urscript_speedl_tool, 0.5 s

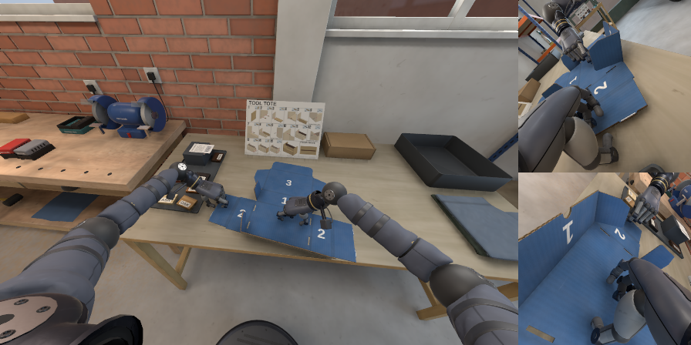R 128 608 366, -1 100 2, -97 -1 26, 38, tips 15 11 114, 15 84 116, 6 43 74, -10 40 66, -22 39 60. L -171 615 441, 22 97 -5, -95 22 24, 17, tips 17 -24 106, 17 -70 107, 6 -43 74, -10 -40 66, -21 -39 60. Base. Head 11 43. Camera 617, 0 68 73, 100 0 0

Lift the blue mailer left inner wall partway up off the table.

speedl(in_tool([0.000, 0.000, 0.000, 0.00, 0.00, 0.00]), a=5) # right
rq_move(144) # right
set_thumb([0.000, 0.000, 0.000]) # right
set_index([0.000, 0.000, 0.000]) # right
set_middle([0.000, 0.000, 0.000]) # right
set_ring([0.000, 0.000, 0.000]) # right
set_little([0.000, 0.000, 0.000]) # right
speedl(in_tool([0.002, -0.023, 0.008, 0.00, 0.00, 0.00]), a=5) # left
rq_move(211) # left
set_thumb([0.000, 0.000, 0.000]) # left
set_index([0.000, 0.000, 0.000]) # left
set_middle([0.000, 0.000, 0.000]) # left
set_ring([0.000, 0.000, 0.000]) # left
set_little([0.000, 0.000, 0.000]) # left
set_base([0.000, 0.000, 0.000])
set_head([0.00, 0.00])
